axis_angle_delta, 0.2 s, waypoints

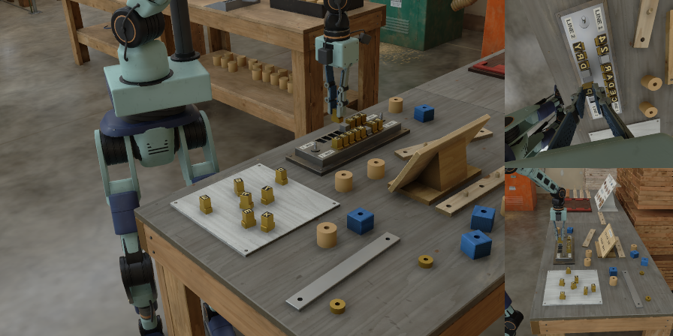R 328 438 103, 0 0 -100, 93 36 0, 19. Base. Camera 1637 -174 704, -85 24 -47, 31 95 -7

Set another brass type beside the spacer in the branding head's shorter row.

position: -0.1 0.4 -1.7; rotation: 0.72 -0.19 0.67 0.6; gripper: 1.2
base: 0.0 0.0 0.0
